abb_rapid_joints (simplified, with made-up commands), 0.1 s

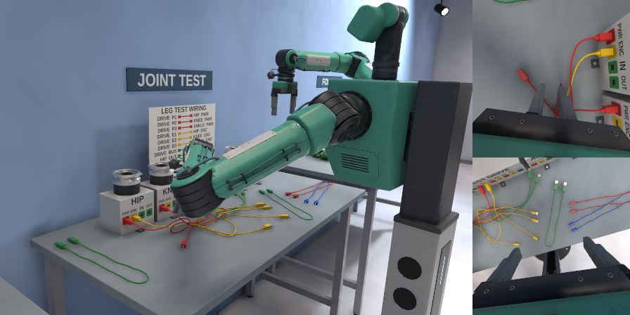R joints 118 33 -97 110 -66 90 -104, 491 -99 390, 0 0 -100, 0 -100 0, 110. L joints 35 60 -46 115 47 -107 124, 496 421 91, 6 37 -93, 99 -13 1, 22. Torso joints 693. Camera -418 1121 537, 67 -71 -22, -72 -70 4
T_ROB_R: MoveAbsJ [117.7,33.4,-97.0,110.4,-65.6,90.1,-104.5], v10, fine, tool0;
T_ROB_R: g_MoveTo 110.0;
T_ROB_L: MoveAbsJ [35.3,59.9,-46.4,115.4,46.6,-106.7,124.0], v10, fine, tool0;
T_ROB_L: g_MoveTo 21.8;
Set_torso [692.9];

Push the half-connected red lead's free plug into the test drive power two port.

T_ROB_R: MoveAbsJ [117.6,33.5,-97.0,110.4,-65.7,90.1,-104.5], v10, fine, tool0;
T_ROB_L: MoveAbsJ [34.0,61.0,-45.3,113.9,53.1,-111.5,146.1], v200, fine, tool0;
